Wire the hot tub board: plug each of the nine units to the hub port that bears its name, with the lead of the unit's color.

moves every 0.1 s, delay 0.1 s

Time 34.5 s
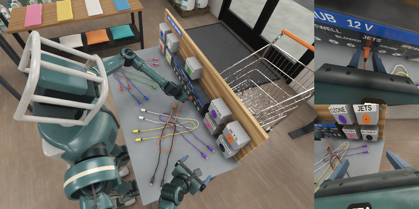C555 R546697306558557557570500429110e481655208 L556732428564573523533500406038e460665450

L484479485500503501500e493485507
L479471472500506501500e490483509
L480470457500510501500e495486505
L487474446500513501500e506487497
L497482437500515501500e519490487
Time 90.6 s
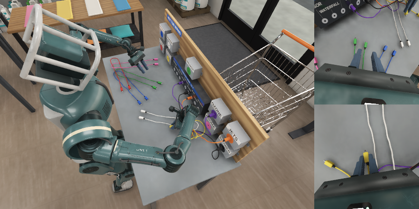C555 R526736377463592509528501596014e517667304 L484715472554577465445500416030e381654496

R498464512492530496500
R497467517490532495500
R497472523488533494500
R497478527488533495500
R497483531488534496500
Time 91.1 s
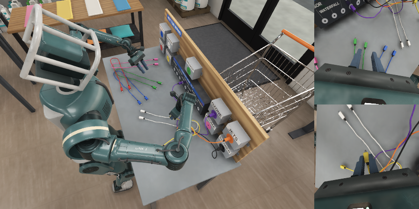C555 R525719386477597510574510567014e519656310 L483715472554577465445500416030e381654496

R497488534488534498500
R497492537489535500500
R499496538492535502500
R500500538497535504500
R500503539502536505500
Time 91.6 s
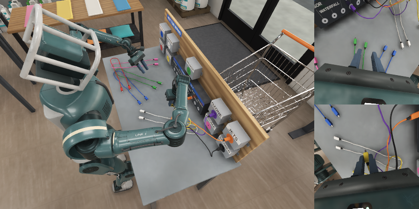C555 R524714402483598503597517515014e518653327 L484715472554577465445500416030e381654496

R501505538506535505500
R503507537511535504500e499507506
R505509536515533503500
R506510534517532500500
R508511532518531498500
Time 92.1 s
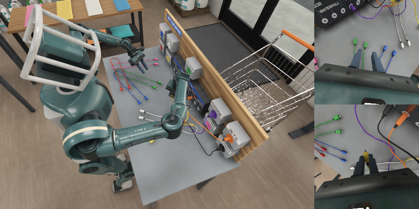C555 R526717421484595527587526459014e517656334 L484715472553577465445500416030e381654496

R509512531519531495500
R511514529519531493500
R513514528517530492500
R515515526516529492500e495512515
R517516525514529492500e491522521
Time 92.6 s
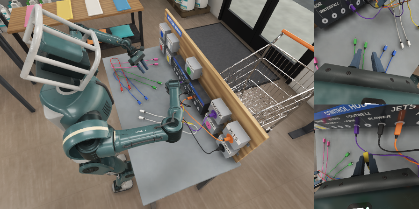C555 R531724436515582556559538429014e517660333 L483715472554577465445500416030e381654496

R520517523512528493500e487526525
R522515520508522495500e485523527
R521514515505515497500e487517523
R516510509502508498500
R510506504
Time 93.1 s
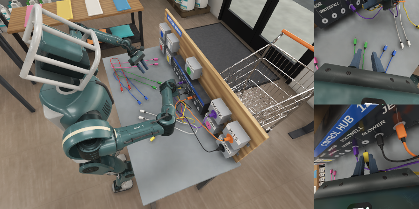C555 R542732448547568556531547417014e510671346 L483715472554577465445500416030e381655496

hold
hold
hold
hold
R503501502502503496500
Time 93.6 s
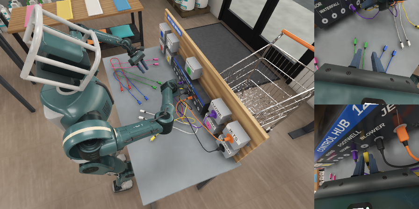C555 R543733448548568556531547417014e510671347 L484715472554577465445500416030e381655496

R505501503504505492500
R505501503
R506500503501501497500
R506500503
R505501503
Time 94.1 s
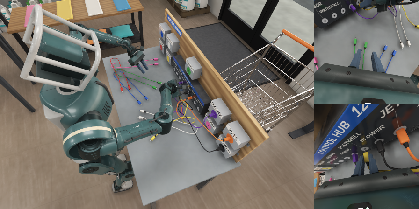C555 R546733449555562556531547417014e508674348 L484715472554577465445500416030e381655496

R506501503
R508501504
R509502504
R510502505
hold
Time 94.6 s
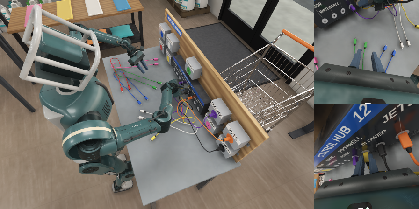C555 R548733450555562556531547417014e507674350 L483714472554577465445500416030e381655496

hold
hold
hold
R503501502 L502506500
R501500501500500500512 L504513499
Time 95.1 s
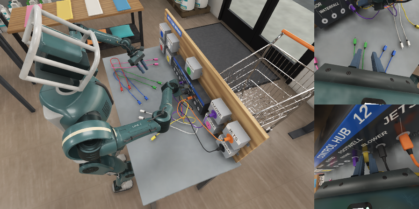C555 R548733450555562556531547417014e507674350 L483715471554577465445500416030e382655496

R500500501 L506525498
R500500500 L508535495
L510539494
L510537494
L508527496
